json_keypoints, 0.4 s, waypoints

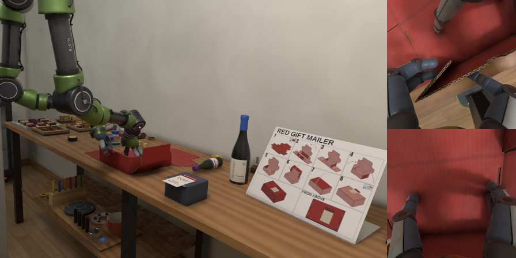R 496 -27 17, 25 -1 -97, 6 -100 2, 126, tips 0 -76 145, 12 74 146, -12 75 146. L 402 54 51, 36 -12 -92, -51 -86 -9, 47, tips 0 32 129, 12 -31 131, -12 -33 131. Base. Camera -256 -1222 463, 67 72 -19, 74 -67 7
{"right": {"points": [466.6, -26.3, 133.7, 492.0, 45.8, 15.9, 500.3, -100.0, 19.0], "thumb": [0.0, -75.9, 145.5], "index": [11.5, 74.3, 146.4], "middle": [-11.5, 75.5, 146.2]}, "left": {"points": [358.4, 68.1, 162.0, 385.1, 25.5, 48.1, 419.1, 82.7, 54.3], "thumb": [0.0, 31.9, 129.3], "index": [11.5, -31.2, 131.2], "middle": [-11.5, -32.8, 131.2]}, "base": [0.0, 0.0, 0.000]}

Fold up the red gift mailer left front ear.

{"right": {"points": [465.2, -27.3, 122.6, 490.3, 40.5, 4.4, 498.1, -97.9, 8.0], "thumb": [0.0, -69.9, 148.0], "index": [11.5, 73.8, 146.2], "middle": [-11.5, 62.1, 150.9]}, "left": {"points": [359.1, 128.1, 163.6, 381.7, 89.8, 47.5, 423.7, 138.4, 57.9], "thumb": [0.0, 31.8, 129.3], "index": [11.5, -31.1, 130.5], "middle": [-11.5, -29.5, 129.7]}}
